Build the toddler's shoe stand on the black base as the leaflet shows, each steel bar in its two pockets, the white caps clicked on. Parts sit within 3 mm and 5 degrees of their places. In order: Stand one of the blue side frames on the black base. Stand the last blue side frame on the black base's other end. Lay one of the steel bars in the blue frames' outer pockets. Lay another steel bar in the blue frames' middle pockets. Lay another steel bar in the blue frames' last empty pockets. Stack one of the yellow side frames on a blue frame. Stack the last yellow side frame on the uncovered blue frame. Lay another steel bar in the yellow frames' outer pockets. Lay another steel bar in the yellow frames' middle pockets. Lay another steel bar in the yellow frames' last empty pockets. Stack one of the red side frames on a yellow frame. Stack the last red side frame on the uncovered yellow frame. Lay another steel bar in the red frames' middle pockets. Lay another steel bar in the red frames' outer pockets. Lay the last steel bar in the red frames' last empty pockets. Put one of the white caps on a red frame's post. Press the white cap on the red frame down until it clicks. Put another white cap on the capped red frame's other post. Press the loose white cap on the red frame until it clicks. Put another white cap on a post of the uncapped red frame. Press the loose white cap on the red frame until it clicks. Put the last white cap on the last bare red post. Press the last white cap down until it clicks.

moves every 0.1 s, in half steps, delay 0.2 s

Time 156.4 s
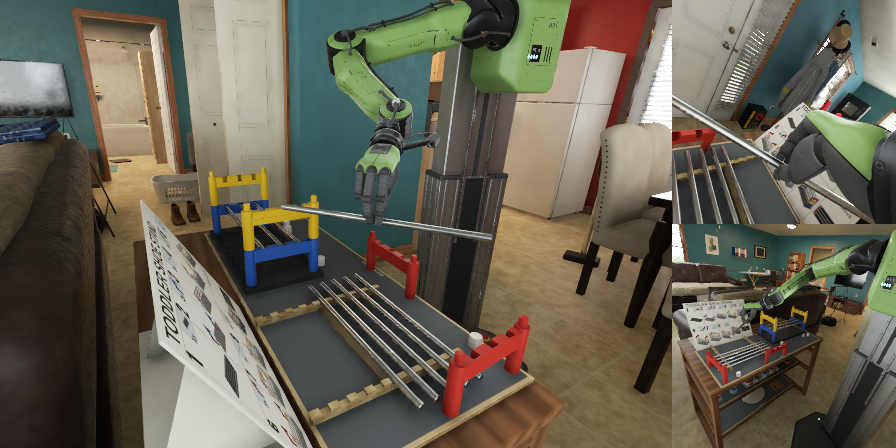C520 R514548400490595471462470413007t514534626i520556627m504556625r490540566e501474496

B498500495
B501500484
B500500469
R498500505500502500500 B500500455
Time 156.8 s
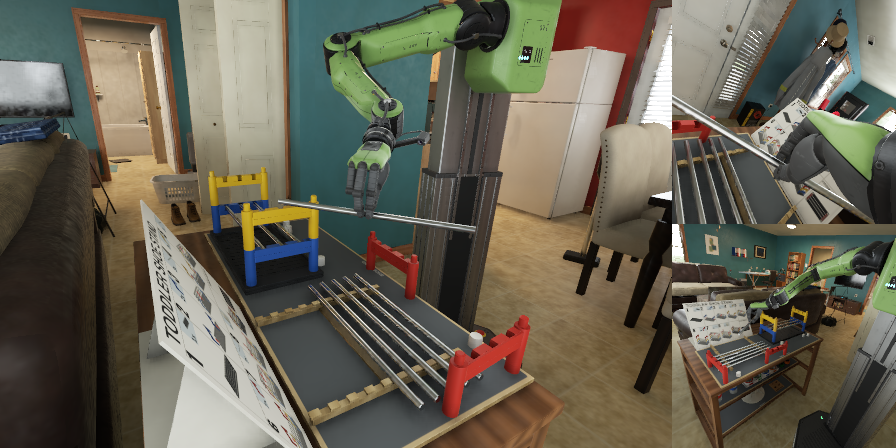C520 R512548405490595471462470413007t514534626i520556627m504556625r490540566e500474500

R496498508 B500500443
R498498505 B500500433
B500500426
B500500422
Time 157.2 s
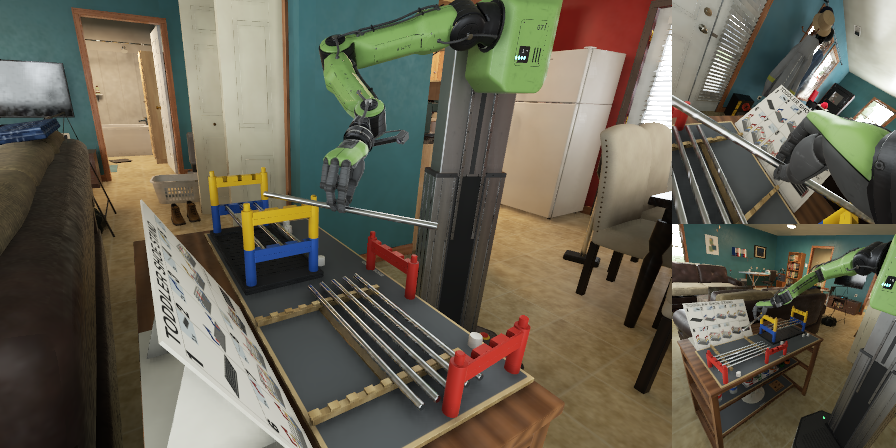C520 R494548421486595473449470419007t514534626i520556627m504556625r490540566e495474520

B500500420
B500500421
B500500425
B500500432
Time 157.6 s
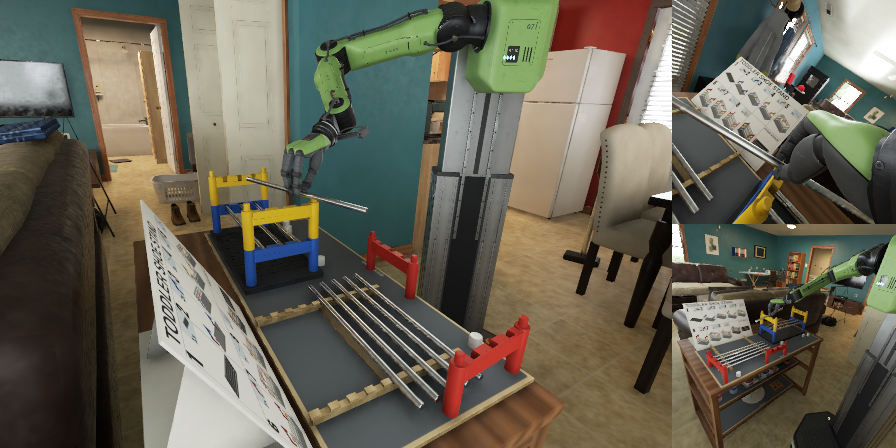C520 R471548451480595477433470432007t514534626i520556627m504556625r490540566e494473547

B500500441
B500500452
B500500465
B500500479
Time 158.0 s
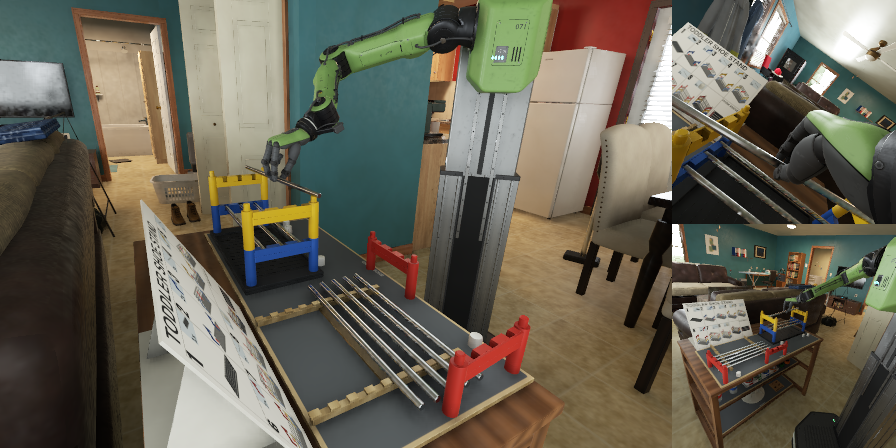C520 R458548480477595481421470446007t514534626i520556627m504556625r490540566e497474569

R501500497
R502500495
hold
hold
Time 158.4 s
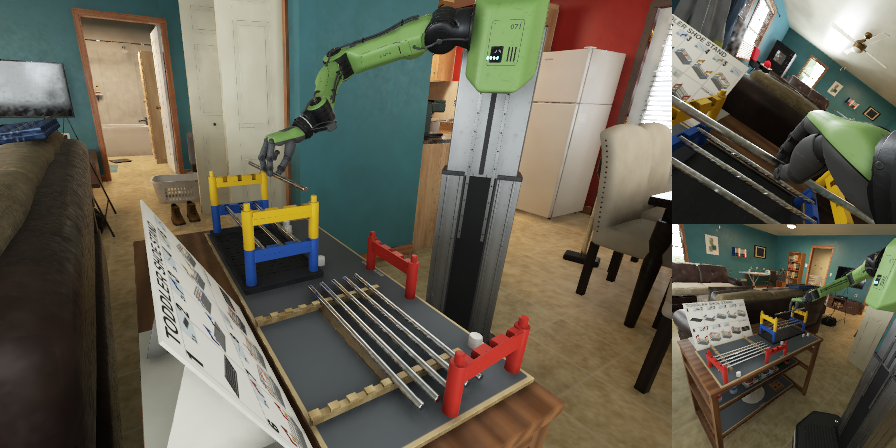C520 R455548489476595482419470451007t514534626i520556627m504556625r490540566e499474574

hold
R496508500499506503500
R494518496500512504500
R498522494501510504500
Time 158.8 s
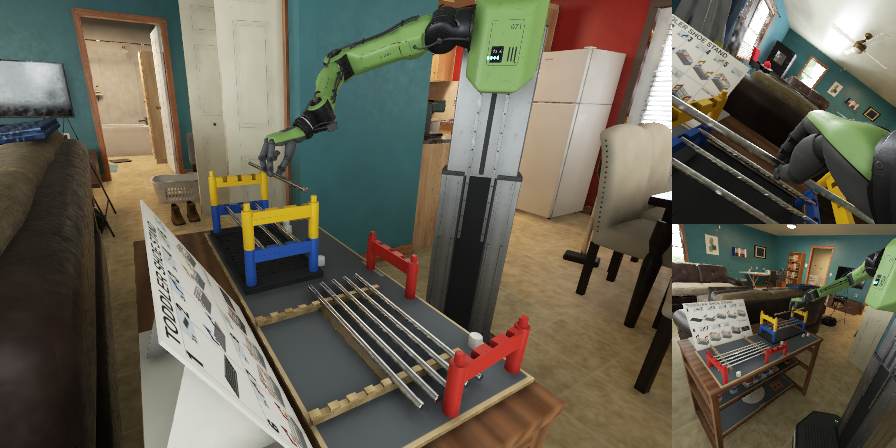C520 R455548488475595482419469450007t514534626i520556627m504556625r490540566e500477574

R500518494505504502500
R499516496505500502500
R499516498
R500516500502498499500
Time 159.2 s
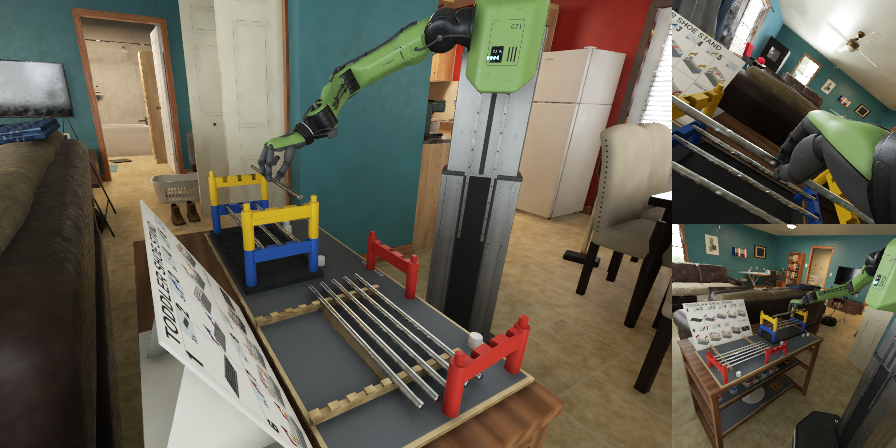C520 R454553488472595485417468455007t514534626i520556627m504556625r490540566e506490574

R502514499
R503508497
R504506492
R502506495499500498500
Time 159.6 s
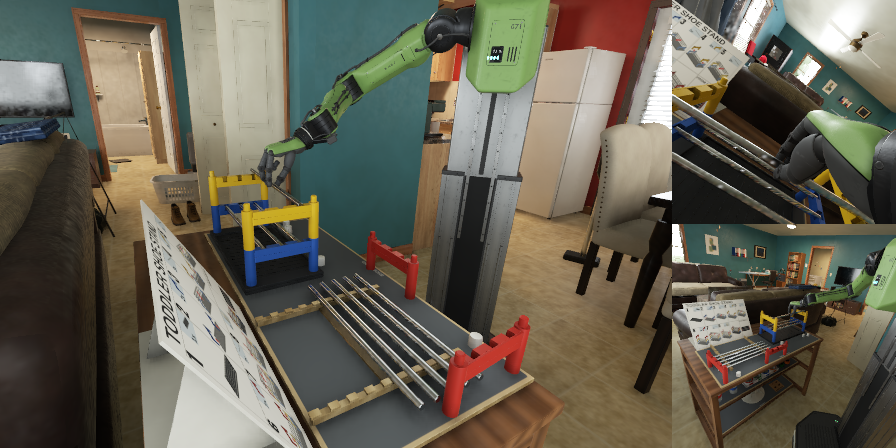C520 R454556487473595486417469453007t514534626i520556627m504556625r490540566e508494573

R502510499497500497500
R499512503497500497500
R499514503497500497500
R499508503497500497500
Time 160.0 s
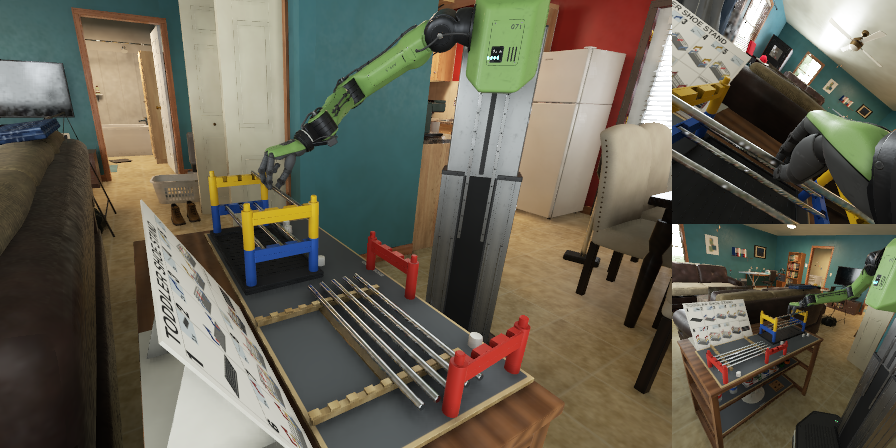C520 R454557487473595485417470454007t514534626i520556627m504556625r490540566e509495573

R500502500
hold
hold
hold
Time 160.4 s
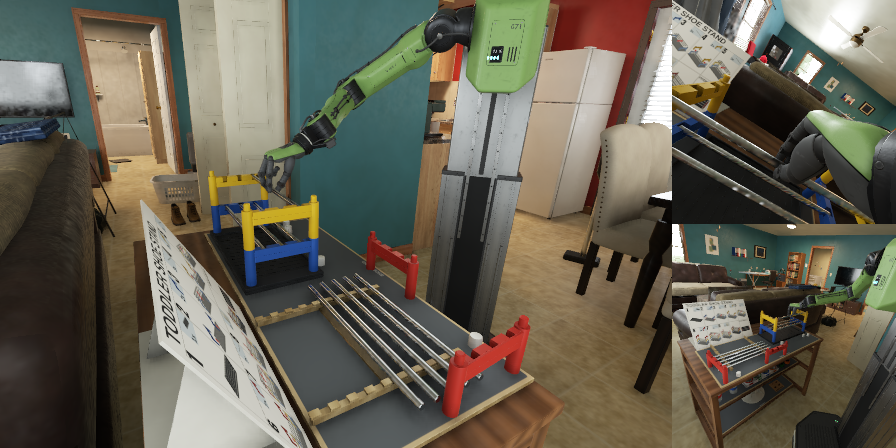C520 R454559487475595483416470454007t514534626i520556627m504556625r490540566e509496573

hold
R501500502
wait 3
Rt499503499i500496499m500501500
Rt500501500i500499500m500499500
Rt500499500i500501500m500501500
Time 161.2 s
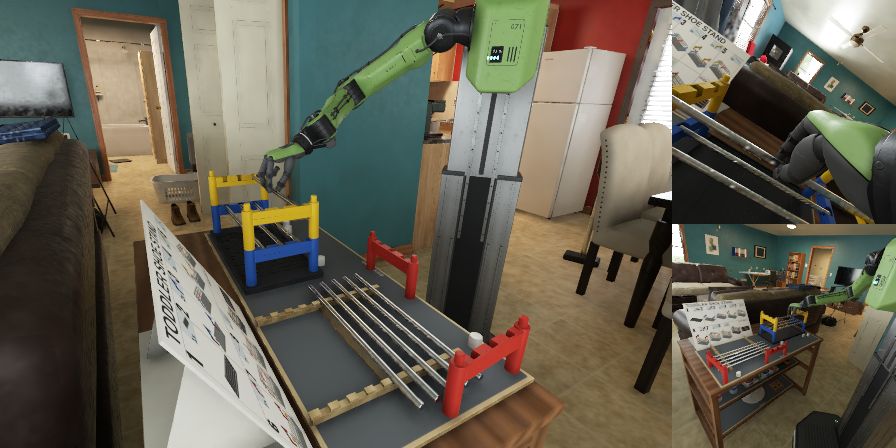C520 R454559487475595483416470454008t514534626i520556627m504557625r490540566e509496573

Rt500498500i499503500m500502500
Rt500497500i499504500m500504500
Rt500494499i500508499m500508500
Rt501493499i502510499m501509500
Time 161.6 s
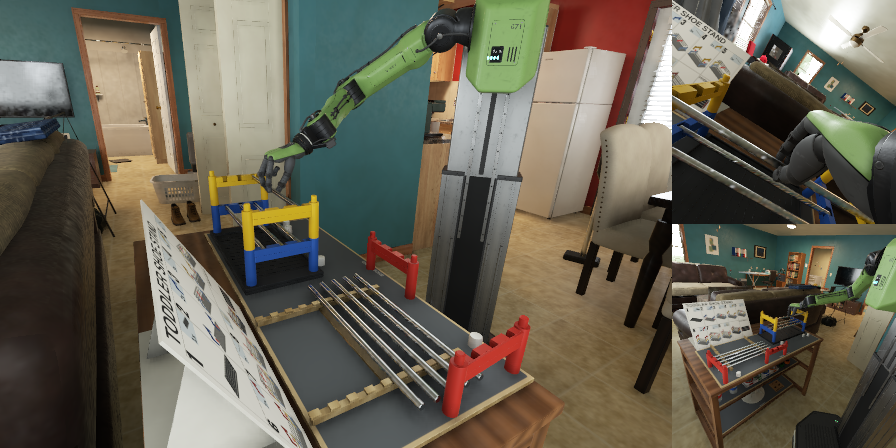C520 R454559487475595483416470454013t514531626i520559627m504559626r490540566e509496573

Rt501496499i503507499m501506500
Rm501502500
Ri502500500
Rt500501500m501500500
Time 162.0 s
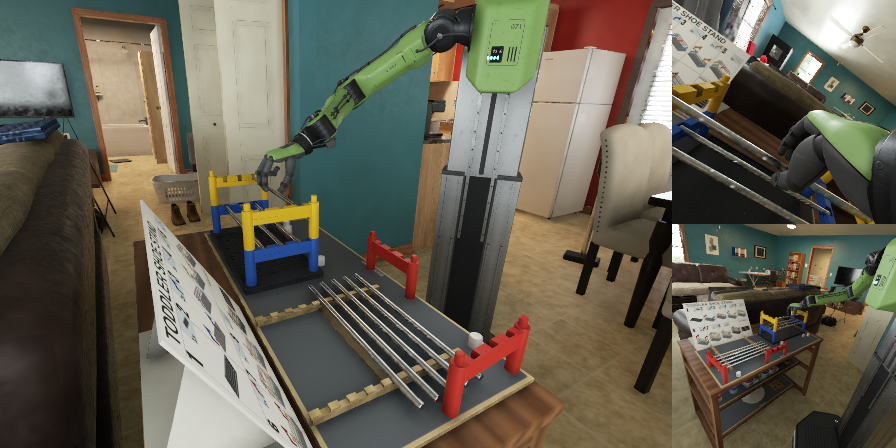C520 R454559487475595483416470454027t515525625i523568626m506567626r490540566e509496573

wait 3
R500494500
R500482500
R500466500499502503500
R501454502499502503500
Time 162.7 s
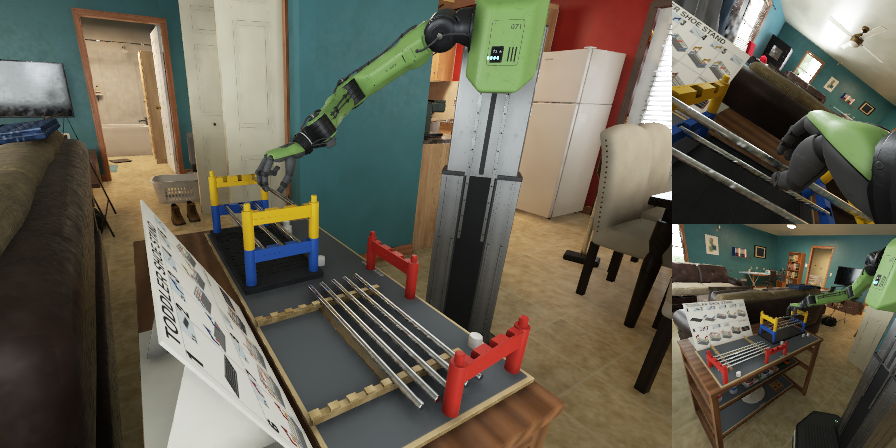C520 R454558487475595483416470454026t515526625i523567626m506567626r490540566e509496573

R502454499499500503500
R504464499
R502478499
R500490500500500500500
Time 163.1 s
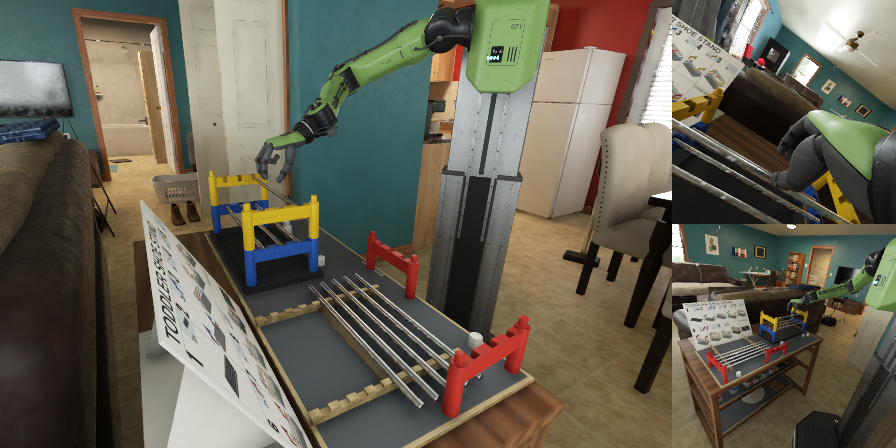C520 R454550487473595482417468455026t515526625i523567626m506567626r490540566e504486574

hold
hold
hold
B503500506
B507500517
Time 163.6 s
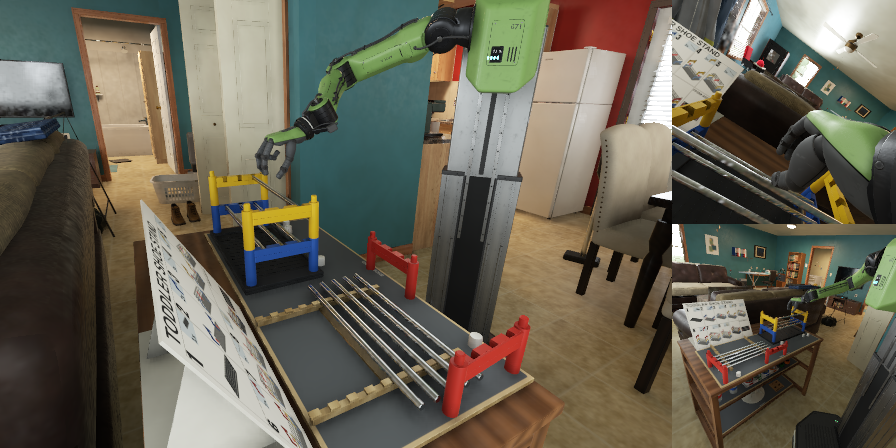C520 R454548487473595482417467455026t515526625i523567626m506567626r490540566e501481574

B512500532
R502502493 B517501545
B522501556
B525501565
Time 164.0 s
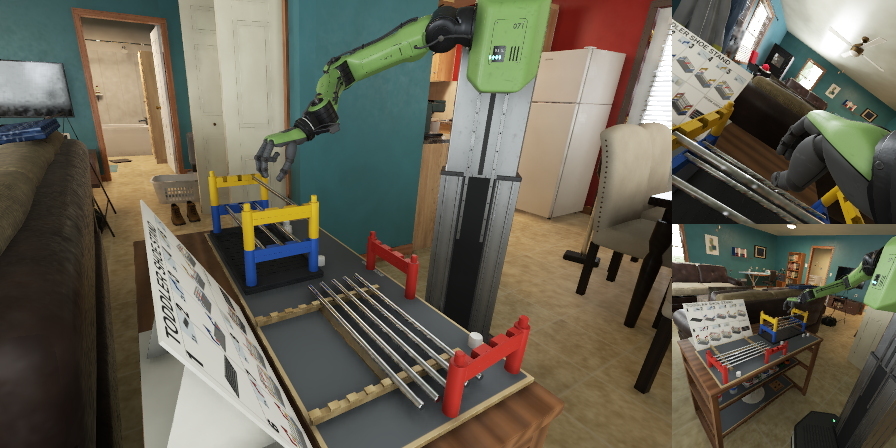C520 R457548471474594480420467449026t515526625i523567626m506567626r490540566e498481561

B528502572
R501500497 B530502579
R503500497 B531502581
R503500497 B531503581
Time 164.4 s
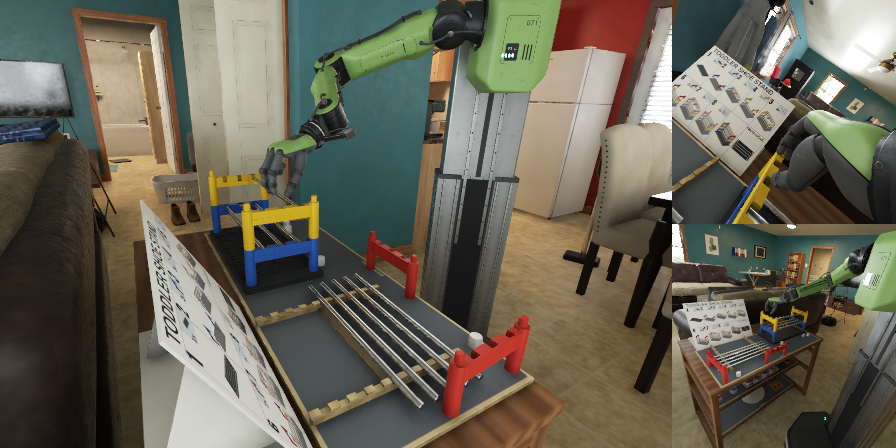C520 R469548435478594476430467436026t515526625i523567626m506567626r490540566e493481536

B531503581
B530502575
B528502568
B524502561
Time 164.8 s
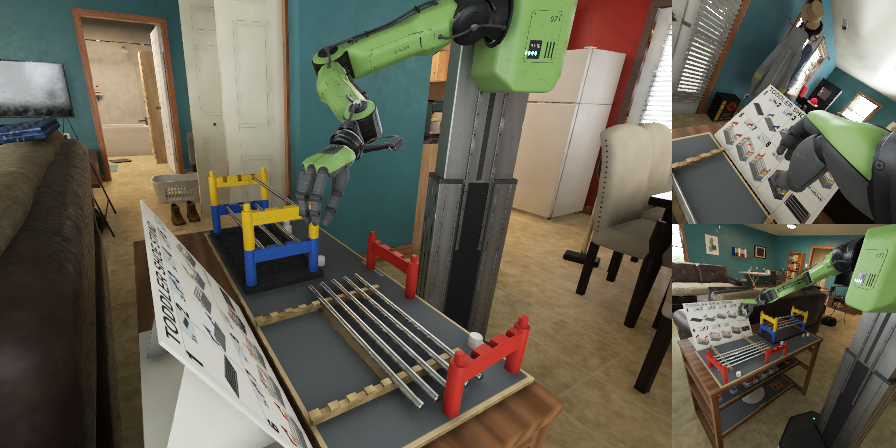C520 R494548390484595472447467422026t515526625i523567626m506567626r490540566e494482495

B520501553
R499498503 B516501540
B511501528
B506501515
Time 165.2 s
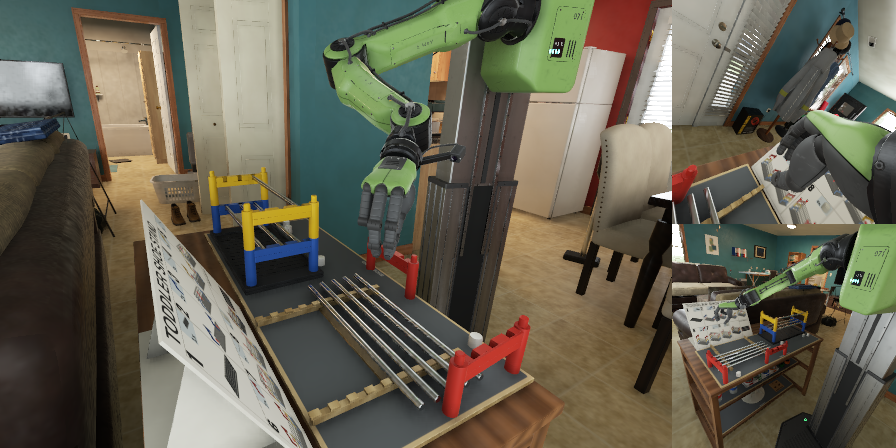C520 R517548363489595469461468414026t515526625i523567626m506567626r490540566e501482463

R497498503
hold
hold
hold
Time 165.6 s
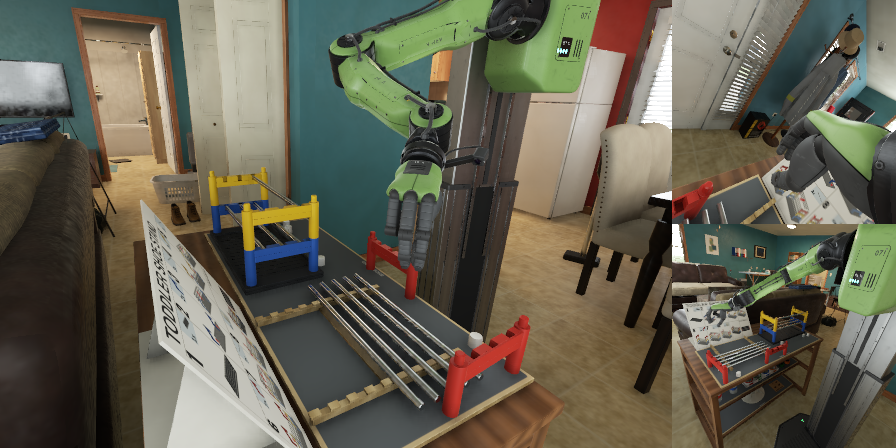C520 R523548357490595469464468413026t515526625i523567626m506567626r490540566e504481454

hold
R495512508502506499500t500503499i500498499m500499499 B500500500
R488528519503512497500t501507498i500496499m500497499
R480544533507520495500t500503500i500496500m500496500
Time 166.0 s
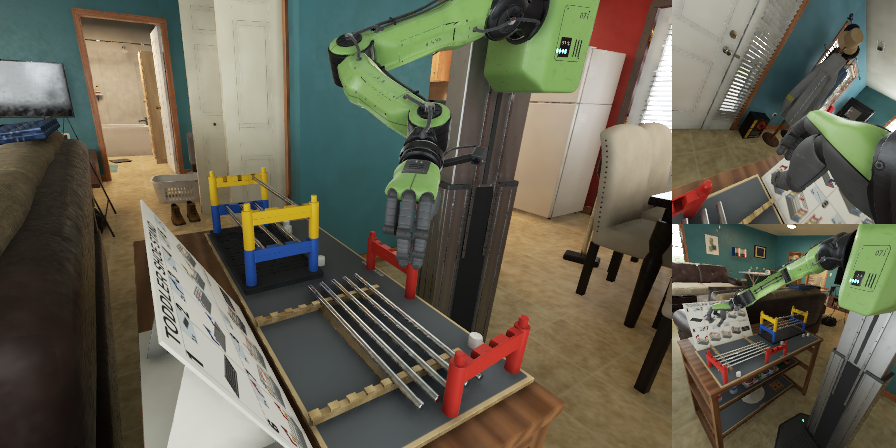C520 R523549358490595470463468413025t515527625i523567626m506567625r490540566e504482455

R474556539508526493500t501505499i500498500m500498500
R472564545510532492500t501511497i499496499m500495498r500500497
R471570547510534492500t500499500i501500500m500499500r500500501
R472570551511534494500i501501501r500500501
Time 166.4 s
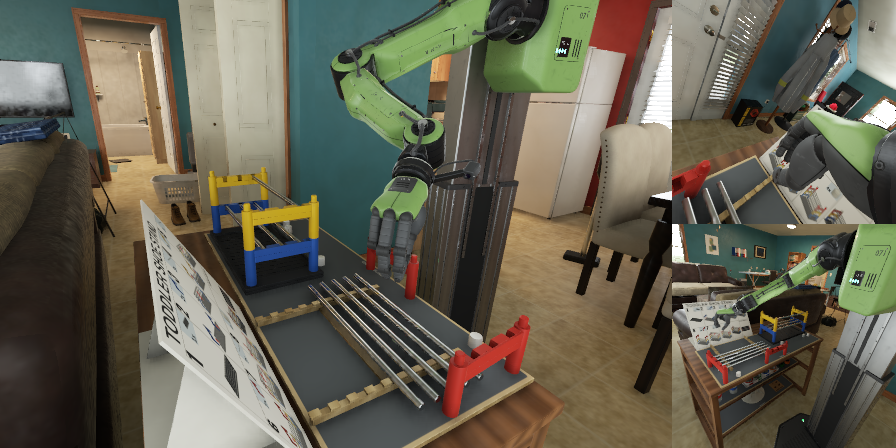C520 R518560366490597476447474419013t516535623i523562625m506563625r490540565e507490460

R472570551511534494500m500502501
R474570550511534494500
R473572548511534494500
R476570550511532494500
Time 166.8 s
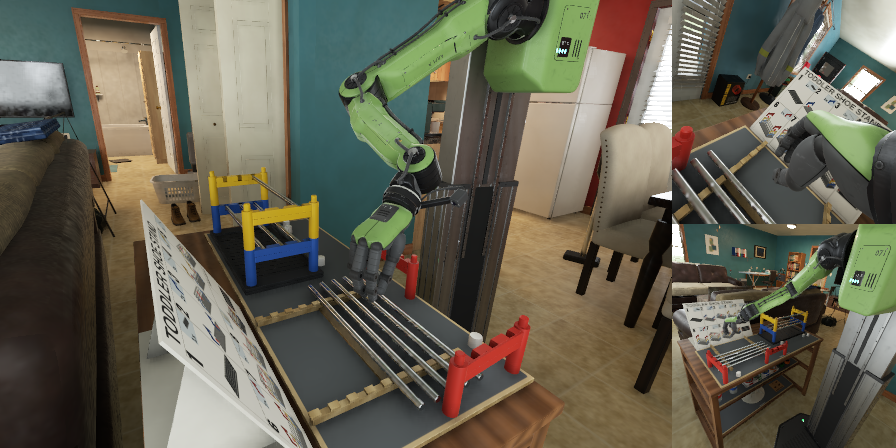C520 R513572375490598485430482431017t515531624i524564626m506563625r490540566e512499464

R477564547511532496500
R482560537509526495500
R489556521507516495500
R495542510505506496500
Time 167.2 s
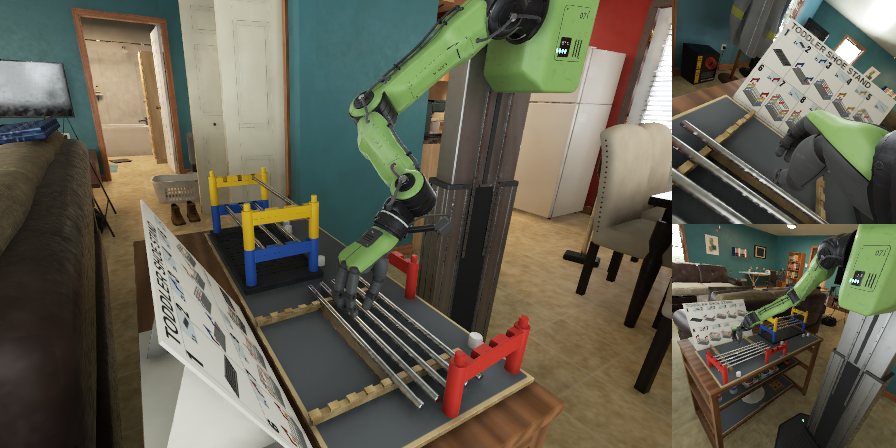C520 R507588386492600495414491449018t515530624i524564626m506563625r490540566e520509467

R499526503503502497500
R500512500
hold
hold
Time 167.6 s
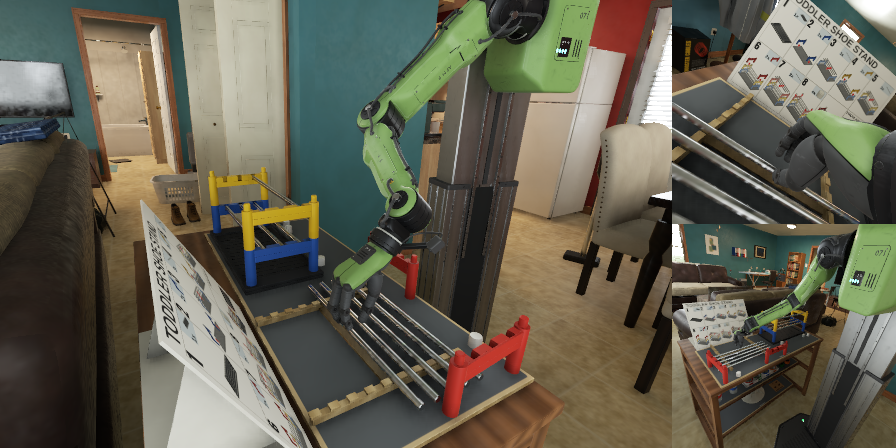C520 R507594387495600498413494452018t515530624i524564626m506563625r490540566e523513466

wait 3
R499500498
hold
hold
R502498499
